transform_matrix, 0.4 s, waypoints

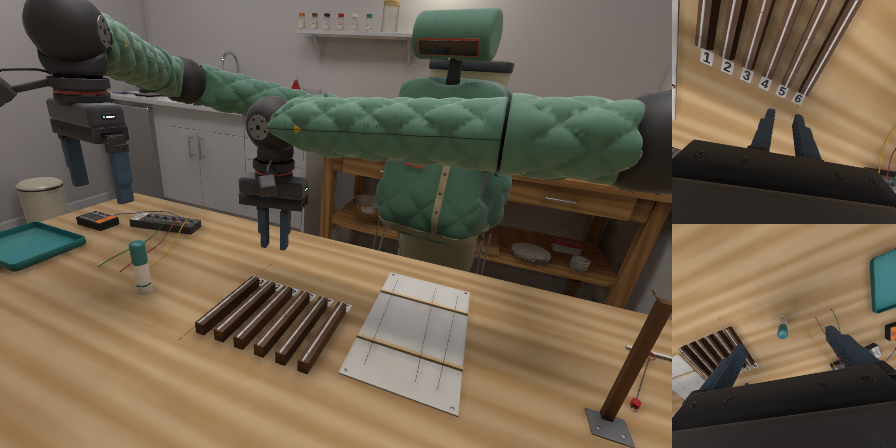R 874 -294 202, 0 0 -100, 0 -100 0, 110. L 682 -120 89, 0 1 -100, 35 -94 -1, 26. Camera 1138 262 382, -80 -45 -39, -51 86 7
right matrix: 1.000 -0.001 -0.002 0.874 -0.001 -1.000 0.000 -0.294 -0.002 0.000 -1.000 0.202; gripper: 0.110
left matrix: 0.937 0.349 -0.003 0.682 0.349 -0.937 0.006 -0.120 -0.001 -0.007 -1.000 0.089; gripper: 0.026

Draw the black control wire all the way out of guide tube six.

right matrix: 1.000 -0.001 -0.001 0.874 -0.001 -1.000 -0.001 -0.294 -0.001 0.001 -1.000 0.201
left matrix: 0.988 0.157 0.004 0.681 0.157 -0.988 0.005 -0.146 0.005 -0.004 -1.000 0.062
